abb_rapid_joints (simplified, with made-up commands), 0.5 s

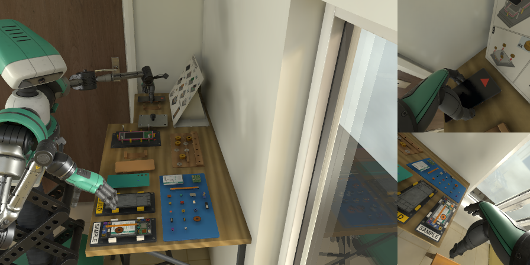R joints -4 46 60 135 72 -109 5, 322 -435 1029, 0 0 -100, 100 0 0, 96, tips 15 -12 123, 21 106 124, 4 106 125, -13 107 122, -28 104 102. L joints 70 63 -54 50 38 -78 77, 520 700 870, 1 1 -100, -1 -100 -1, 73, tips 15 -3 124, 24 -91 125, 6 -91 126, -10 -40 62, -22 -40 56. Torso joints 220. Base. Camera 495 -1339 1761, 13 87 -48, 99 -14 3
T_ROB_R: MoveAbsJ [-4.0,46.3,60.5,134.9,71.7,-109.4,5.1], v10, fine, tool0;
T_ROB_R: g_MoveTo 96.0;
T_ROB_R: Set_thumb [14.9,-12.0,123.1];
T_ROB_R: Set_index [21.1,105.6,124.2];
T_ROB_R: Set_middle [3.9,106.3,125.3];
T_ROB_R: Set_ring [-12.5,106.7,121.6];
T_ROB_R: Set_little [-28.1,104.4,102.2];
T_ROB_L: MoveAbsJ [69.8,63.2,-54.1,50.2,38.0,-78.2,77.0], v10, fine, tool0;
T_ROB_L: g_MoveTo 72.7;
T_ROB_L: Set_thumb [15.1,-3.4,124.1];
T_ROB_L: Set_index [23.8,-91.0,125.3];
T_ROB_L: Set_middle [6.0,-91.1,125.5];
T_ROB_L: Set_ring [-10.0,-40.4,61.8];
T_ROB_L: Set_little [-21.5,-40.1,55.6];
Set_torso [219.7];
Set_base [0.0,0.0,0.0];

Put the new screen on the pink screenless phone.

T_ROB_L: MoveAbsJ [72.6,64.3,-53.0,52.2,37.3,-81.9,75.0], v50, fine, tool0;
T_ROB_L: g_MoveTo 58.0;
T_ROB_L: Set_thumb [15.1,-8.6,124.2];
T_ROB_L: Set_index [23.8,-88.4,125.4];
T_ROB_L: Set_middle [6.0,-88.3,125.5];
T_ROB_L: Set_ring [-10.1,-41.2,61.1];
T_ROB_L: Set_little [-21.1,-40.4,55.3];
Set_base [0.0,-0.1,0.0];
